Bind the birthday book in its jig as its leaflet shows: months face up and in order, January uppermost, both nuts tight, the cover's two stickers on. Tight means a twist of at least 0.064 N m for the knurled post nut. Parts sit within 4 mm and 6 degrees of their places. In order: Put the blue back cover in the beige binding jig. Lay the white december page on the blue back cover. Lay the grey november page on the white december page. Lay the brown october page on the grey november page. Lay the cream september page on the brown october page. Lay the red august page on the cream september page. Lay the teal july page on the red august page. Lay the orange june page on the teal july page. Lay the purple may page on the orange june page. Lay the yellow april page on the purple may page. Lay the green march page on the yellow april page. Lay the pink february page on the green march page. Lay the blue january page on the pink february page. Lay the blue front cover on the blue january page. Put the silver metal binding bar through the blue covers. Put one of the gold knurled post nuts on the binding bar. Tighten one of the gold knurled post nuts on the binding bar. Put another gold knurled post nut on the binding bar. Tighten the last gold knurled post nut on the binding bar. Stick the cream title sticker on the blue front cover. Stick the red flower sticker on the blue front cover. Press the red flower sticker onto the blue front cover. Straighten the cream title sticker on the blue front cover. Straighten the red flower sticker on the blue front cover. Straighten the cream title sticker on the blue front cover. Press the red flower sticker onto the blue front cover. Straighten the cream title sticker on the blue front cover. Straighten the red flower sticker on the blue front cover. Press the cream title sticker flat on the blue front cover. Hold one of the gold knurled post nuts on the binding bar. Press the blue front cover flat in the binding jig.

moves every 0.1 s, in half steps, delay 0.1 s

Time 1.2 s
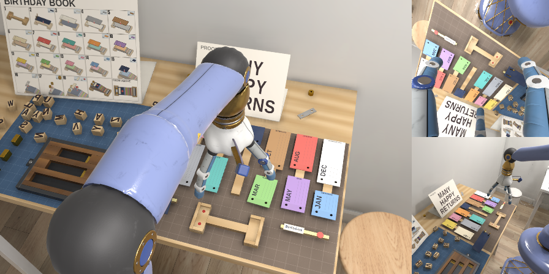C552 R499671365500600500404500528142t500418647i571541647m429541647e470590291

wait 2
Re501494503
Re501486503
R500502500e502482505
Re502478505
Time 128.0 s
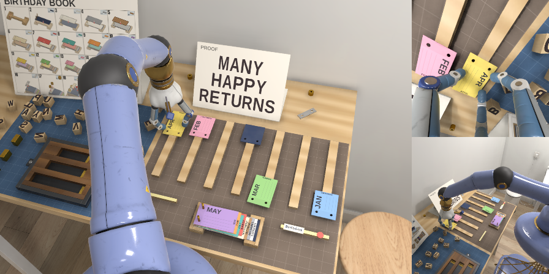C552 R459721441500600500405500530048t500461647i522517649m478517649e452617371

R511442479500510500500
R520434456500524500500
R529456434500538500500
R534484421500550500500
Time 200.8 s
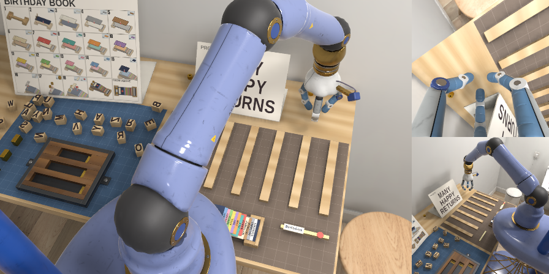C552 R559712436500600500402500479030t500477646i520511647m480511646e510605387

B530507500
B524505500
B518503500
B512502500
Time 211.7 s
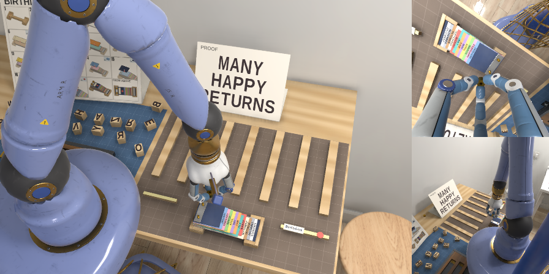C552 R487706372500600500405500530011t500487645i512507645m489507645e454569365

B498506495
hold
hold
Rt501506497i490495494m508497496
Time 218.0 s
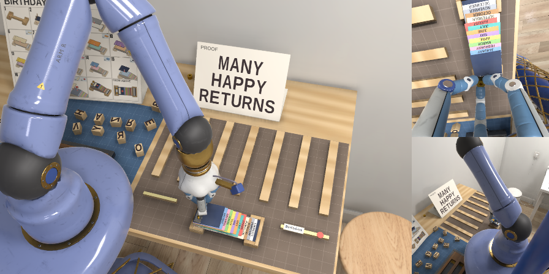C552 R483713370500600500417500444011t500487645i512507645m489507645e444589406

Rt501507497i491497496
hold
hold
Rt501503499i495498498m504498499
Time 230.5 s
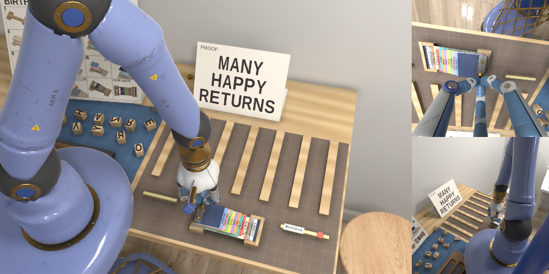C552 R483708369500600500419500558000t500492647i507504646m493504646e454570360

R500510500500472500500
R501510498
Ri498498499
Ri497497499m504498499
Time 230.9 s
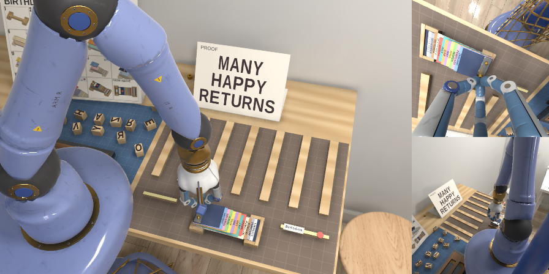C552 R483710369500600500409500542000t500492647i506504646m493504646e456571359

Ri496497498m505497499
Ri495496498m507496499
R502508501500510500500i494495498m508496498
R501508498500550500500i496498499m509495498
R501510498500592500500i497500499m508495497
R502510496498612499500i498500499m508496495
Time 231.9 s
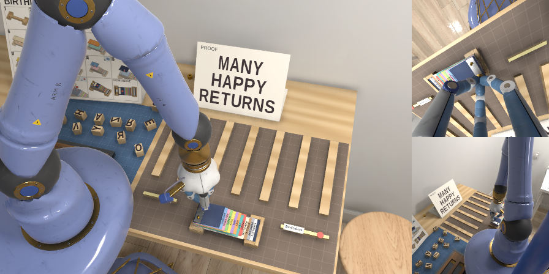C552 R483710370500600500476500597000t500491647i507503646m495503646e454571365

R501508498499618502500m501499500
R501508498499618502500i499500500e497510538
R498508499498616499500m501499500e494512541
R498508499498616499500
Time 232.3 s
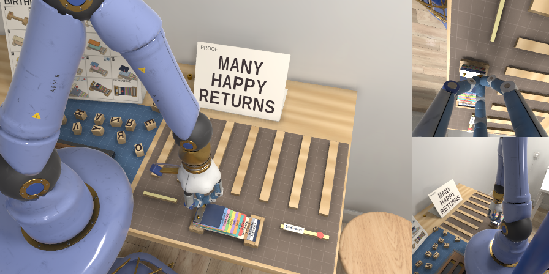C552 R483710369500600501567500574000t500492647i507504646m494504645e453572372

R498508499499616502500m502498500
R498508499499616502500m502497500
R498508499498616499500m503496499
R500508500498618499500i498499500m503495499
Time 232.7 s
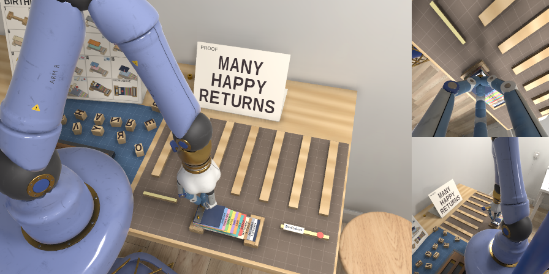C552 R483710369500600500600500498000t500492647i507504646m494504646e450573379

R499508502500618500500m502496499
R499508502500616500500i498500500m501498499e494522547
R499508502500616500500
R499508502498614499500i497501500
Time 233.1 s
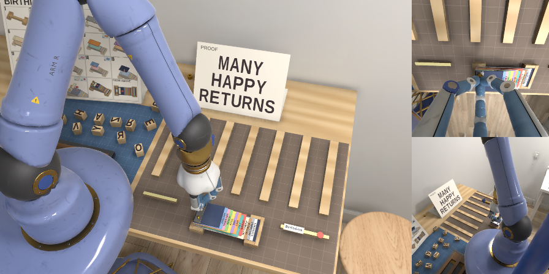C552 R483710369500600500562500421000t500491647i507503646m494503646e448576388

R499508502500616500500m501499500
R499508502500616500500t500503499i498500500m501500500
R499508502500616500500i499500500
R499508502498616499500
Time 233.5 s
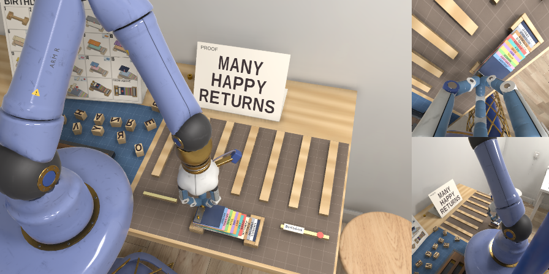C552 R483710369500600500481500402000t500491647i506503646m494503646e445580396

R500508500498618499500e493532543
R502508501500616500500t500505497e494532541
R502508501500606500500t500507496
R502508501500566500500t500506497m502499500
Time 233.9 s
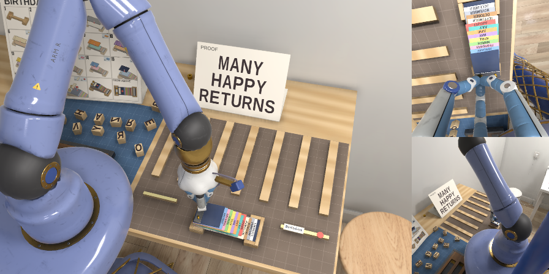C552 R483710369500600500412500452000t500492647i507503645m494504645e443586404

R502506501498526499500t500503499m503498500
Rt500502499m503497499
Rm504496499
Rt500502499
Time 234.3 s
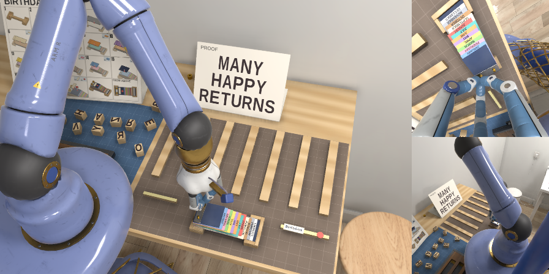C552 R483710369500600500402500479000t500492647i507503646m494504646e442587406

R503502499m504496498
R503498499500498500500m504496498
R502494501501482498500
R502492501501460498500m502498498
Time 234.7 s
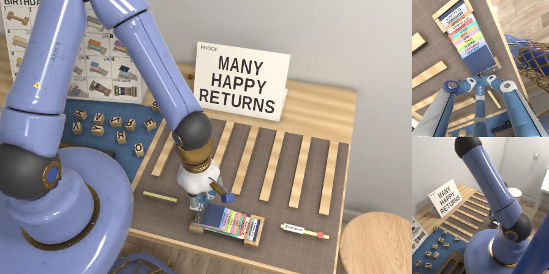C552 R483710369499600500402499478000t500491647i508503646m494503646e442587406

R500496500500428500500m501500499
R500500500502400501500
R502500501502388501500e511478468
R500498500500386500500m501499499
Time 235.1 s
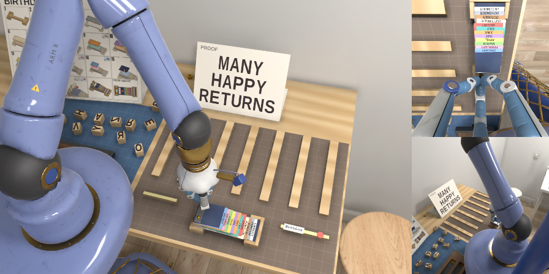C552 R483709369500600500427500432000t500491647i507504646m494504646e443583400

R500498500500386500500
R500500500500386500500
R500500500500384500500
R500500500501386503500
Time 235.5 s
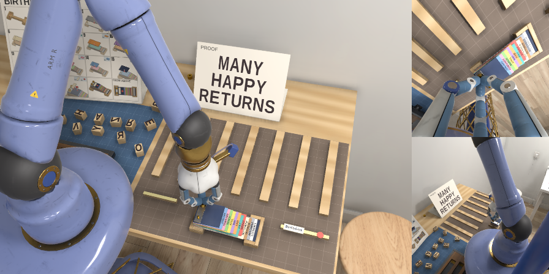C552 R483709369500600500517500401000t500492647i507504646m493504646e445578393

R500498500501386503500
R500500500502386501500e510486465
R500500500502386501500
R500500500500388500500
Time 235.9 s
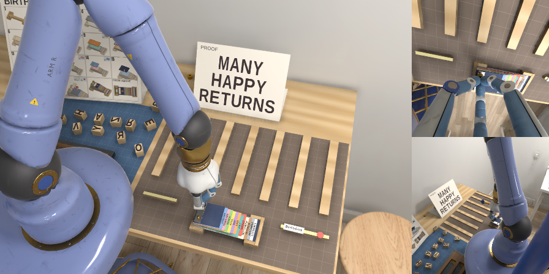C552 R483709369500600500587500451000t500492647i507504646m493504646e448574384

R500500500500386500500
R500498500502386501500
R501498498502386501500
R500500500500388500500
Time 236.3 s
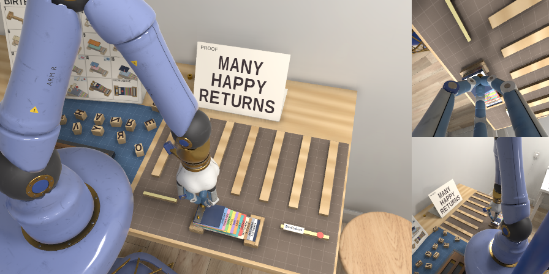C552 R483708369500600500593500536000t500492647i507504646m493504646e450572376

R500500500499388502500
R500500500499386502500
R500500500502384501500
R500500500502386501500
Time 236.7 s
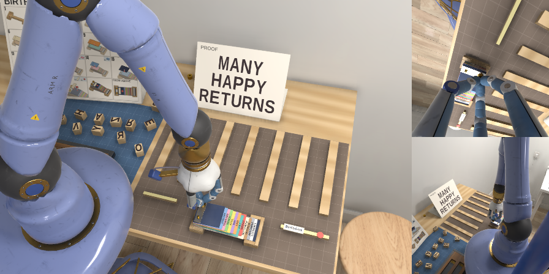C552 R483709369500600500532500595000t500492647i507504646m493504646e452571369

R500500500500388500500e506498479
R499500502500388500500
R500500500500386500500
R501500498502390501500
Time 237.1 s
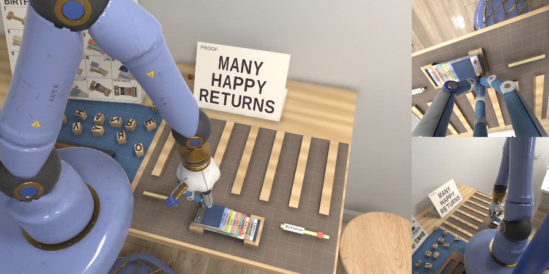C552 R483709369500600500447500585000t500492647i507504646m493504646e454570363

R500502500502416501500
R499506502500446500500
R499510502500474500500
R500510500
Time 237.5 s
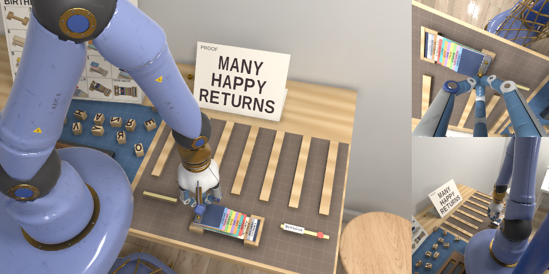C552 R483710369500600500410500544000t500492647i507504646m493504646e456571358

R501508498i498499499
Ri496498499m503499499
Ri495498498m505498498
Ri494497498m507497498
R502508501500508500500i493497498m508497498
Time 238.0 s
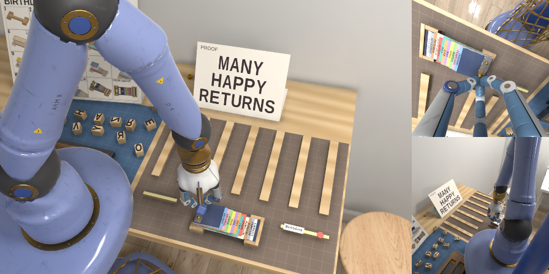C552 R483710369500600500409500542000t500492647i506504646m493504646e456571358

R502508501500550500500i492496497m509497497
R503508499498592499500
R501510498498612499500i499500499m501500499e500506537
R501510498498616499500m501500498e500506537
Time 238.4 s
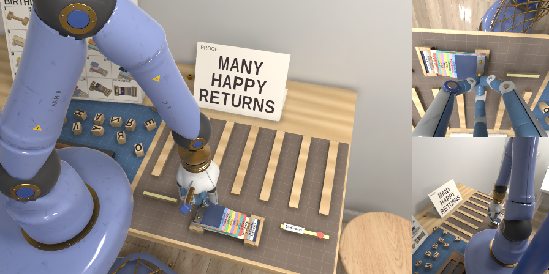C552 R483710369500600500437500578000t500491647i506503646m494503646e456571360

R501508498500616500500e499506534
R501508498500618500500m501499499e500508532
R500508500497616501500t500504498m501499500
R500508500497616501500t500506497i498499500
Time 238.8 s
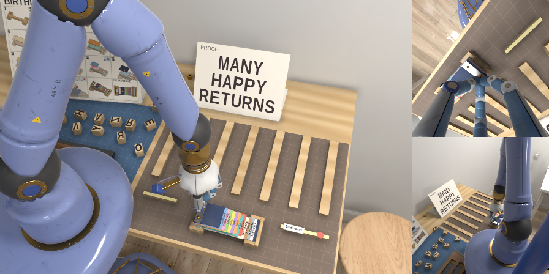C552 R483710369500600500519500598000t500492646i507504645m493504645e454571367

R500508500500616500500t500505498i497499500m502498500
R498508499500616500500t500503499i496499501m503498501
R498508499498616499500t500502499m504497500
R498508499498618499500i495498500m505496500
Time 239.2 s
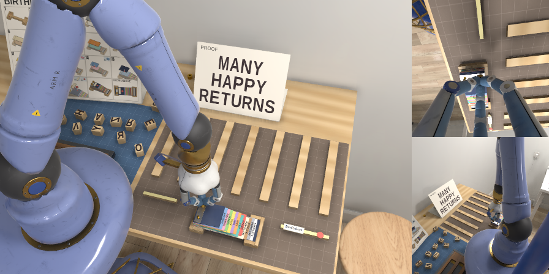C552 R483710369500600500587500549000t500492647i506503646m494504646e452572373

R498510499499614502500i497499499m505496499
R498510499499616502500i499500499m502498499
R497510501500616500500m501499499
R497510501500618500500m501500498e496520546
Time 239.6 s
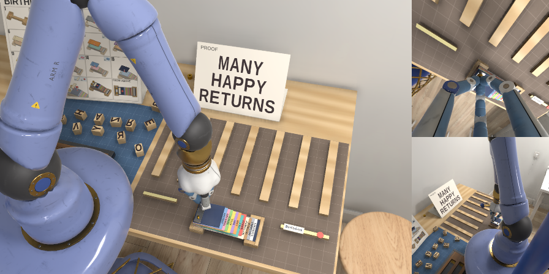C552 R483710369500600500594500466000t500491647i507503646m494503646e450574381

R499510502499618502500i499500499m501499497e495524550
R499508502497614501500i498500499m501499499e495522543
R500508500498616499500i497500499m501499500e494522541
R500506500500618500500t500503499i496500500e494524541
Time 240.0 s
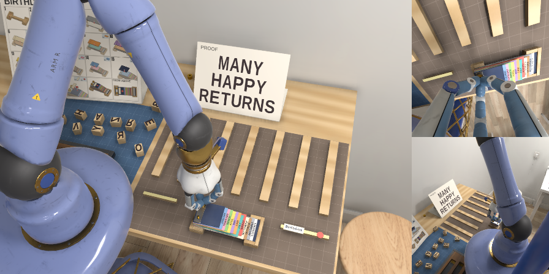C552 R483710369500600500545500411000t500492646i507503645m493504645e447577390

R499506502500616500500t500505498m502499500
R499508502498616499500t500504498i498500500
R499508502498616499500t500503499
R500508500498618499500t500502499
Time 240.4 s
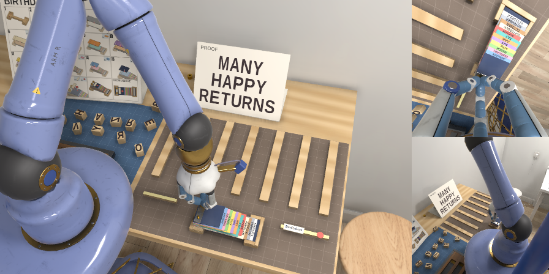C552 R483710369500600500451500413000t500492647i506503645m493504646e445582398

R502508501498616499500i499500500
R502508501499608497500t500503499m503499500
R502508501501568498500t500504498m504498499
Rt500503499m505498499
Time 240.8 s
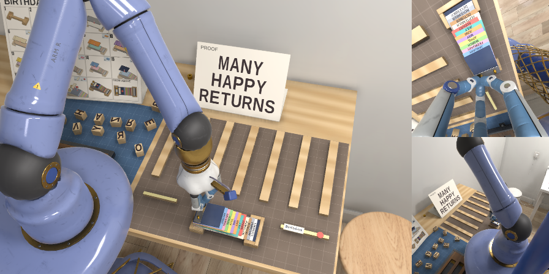C552 R483710369500600500403500474000t500492647i507503645m494504646e443586404

R503508499500506500500t500502499m506497499
hold
R503506499m507497498
R503502499
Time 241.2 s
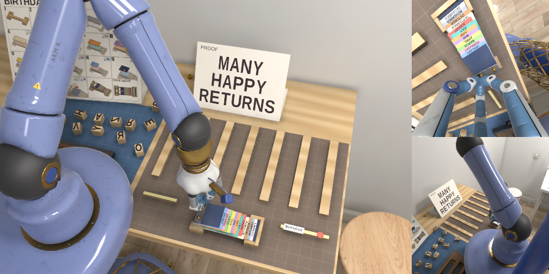C552 R483710370499600501402500479000t500491647i507503646m495503646e443587405

R503498499498498499500m507497497
R503496499498482499500m506497495e495498502
R502494501500460500500m503499497
R502494501500428500500m501500499
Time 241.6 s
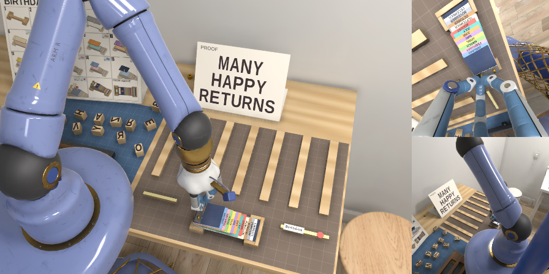C552 R483709369500600500405499468000t500491647i508503646m495503646e442586405

R500498500500400500500m500500499
R500500500502388501500e511476468
R500500500502386501500m501499499
R500500500502386501500
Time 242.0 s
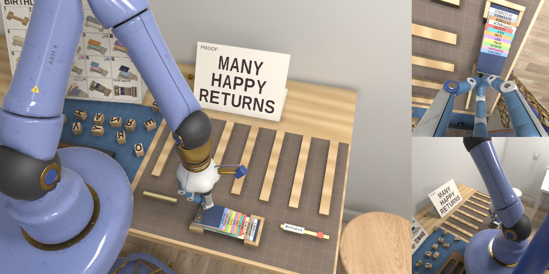C552 R483709369500600500453500412000t500492647i507504646m493504646e443582399

R500498500502384501500
R500498500500386500500
R500500500500388500500
R500500500502386501500e510486465
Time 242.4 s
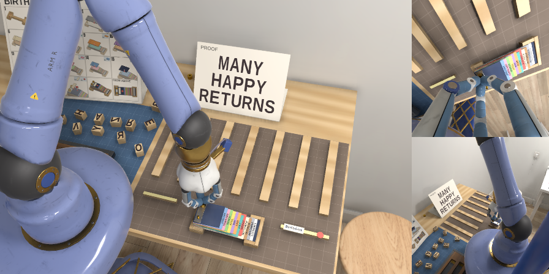C552 R483709369500600500539500408000t500492647i507504646m493504646e446577390

R501500498502386501500
R500500500500386500500
R502500501500386500500
R500500500501388503500
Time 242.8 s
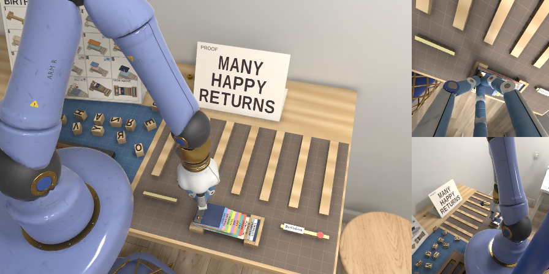C552 R483709369500600500596499470000t500492647i507504646m493504646e448573382

R500498500501386503500
R500498500500386500500
R500500500500384500500
R500500500502386501500
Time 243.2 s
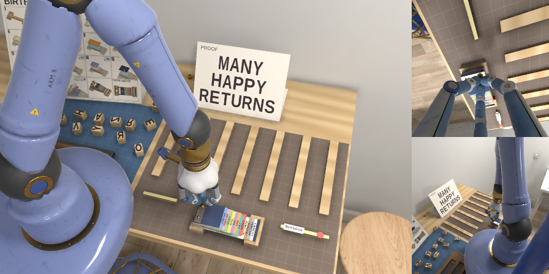C552 R483709369500600500583500555000t500492647i507504646m493504646e450572374

R500500500502388501500
R500500500500386500500
R500500500500386500500
R500500500500386500500e506498479
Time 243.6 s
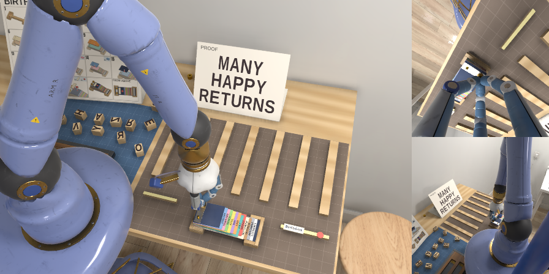C552 R483709369500600500510500600000t500492647i507504646m493504646e453571367

R500500500500388500500
R500500500499386502500
R500500500500392500500
R500502500502416501500
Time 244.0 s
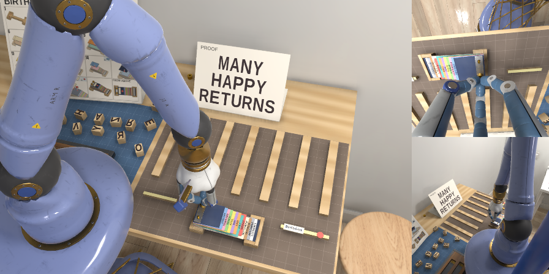C552 R483709369500600500430500572000t500492647i507504646m493504646e454570361

R500506500502446501500
R500510500500474500500
R500510500500492500500
Ri498499499
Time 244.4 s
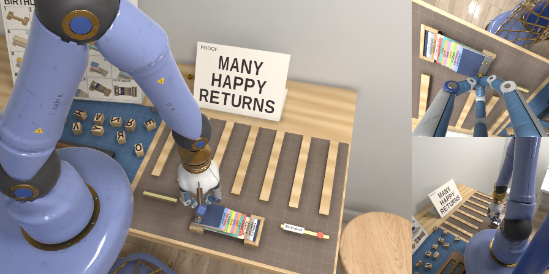C552 R483710369500600500409500542000t500492647i507504646m493504646e456571358

Ri496498499m503499499
Ri495498498m504498499
R500508500i493497498m506497499
R502508501500510500500i492497497m507497498
R502510501500548500500i491497497m508497498
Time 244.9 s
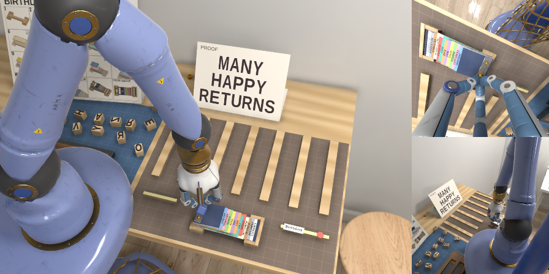C552 R483710369500600500410500543000t500491647i507503646m494503646e457571358

R501512498498586499500i495499498m508497497
R501512498498604499500i497500499m509497496
R501514498500610500500i498500499m509497495
R499514497499610502500i497501499m508498494
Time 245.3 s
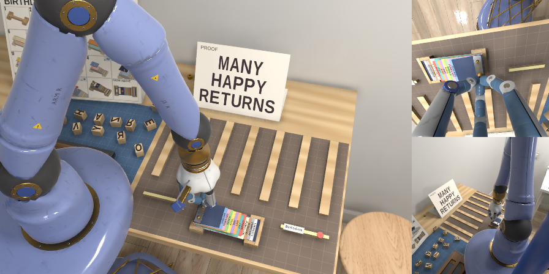C552 R483710370500600500452500588000t500491647i507502646m495503646e455571362

R499514497497610501500i495502499m507499495e504510538
R499514497497610501500i494502498m505499496e503512540
R498514499500610500500t500505498i493501499m502499499e503512534
R500514500500608500500t500506497i493501499m501499500e505512530
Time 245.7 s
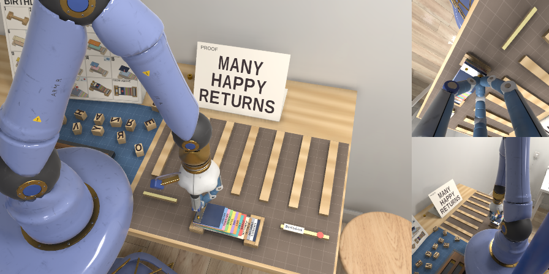C552 R483710369500600500522500598000t500492646i506504645m494504645e454572368

R500514500497610501500t500507497i496500500
R500516500497610501500t500505498i496499500m502498501
R500516500498608499500t500502499m504497501
R500518500500610500500i499499500m506496500
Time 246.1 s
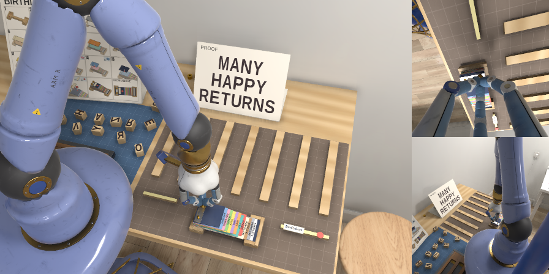C552 R483710369500600500591500542000t500493646i506504645m494504645e452573375

R498520499499610502500t500502499i499500500m506496500
R498520499499610502500t500502499
R497520501499610502500t500503499i496502500
R497522503497608501500t500503499i493503500m501497500
